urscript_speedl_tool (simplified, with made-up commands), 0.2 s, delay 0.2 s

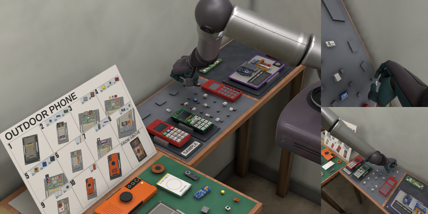R 70 1044 1610, 22 90 38, -87 1 49, 8, tips 18 31 106, 18 63 108, 7 44 75, -10 40 66, -21 39 59. Base. Camera 1071, -1 58 81, 100 2 0

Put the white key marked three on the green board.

speedl(in_tool([-0.021, 0.006, 0.063, -0.16, -0.09, -0.34]), a=5)
rq_move(234)
set_thumb([0.000, 0.000, 0.000])
set_index([0.000, 0.000, 0.000])
set_middle([0.000, 0.000, 0.000])
set_ring([0.000, 0.000, 0.000])
set_little([0.000, 0.000, 0.000])
set_base([0.000, 0.000, 0.00])
